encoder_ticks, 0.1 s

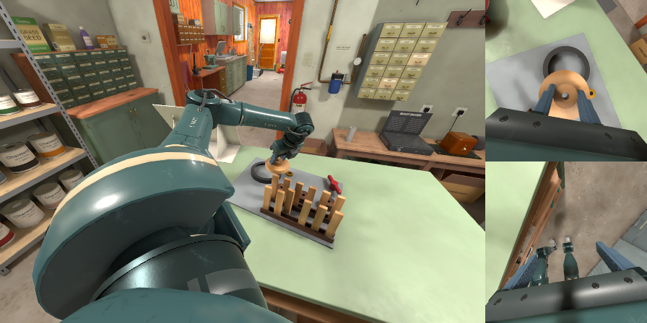R joints 131 42 -125 120 -66 72 -115, 379 -171 1079, 0 0 -100, 0 -100 0, 110. L joints 101 68 -115 87 -110 84 111, 466 536 980, 0 43 -90, 100 -1 0, 41. Torso joints 446. Base. Head 63 35. Camera 70 78 1391, 37 72 -58, 89 -46 0
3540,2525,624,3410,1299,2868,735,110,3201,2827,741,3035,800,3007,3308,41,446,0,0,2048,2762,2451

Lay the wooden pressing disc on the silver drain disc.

3540,2525,624,3411,1298,2868,735,110,3242,2948,756,3107,768,3047,3264,29,446,0,0,2048,2761,2451
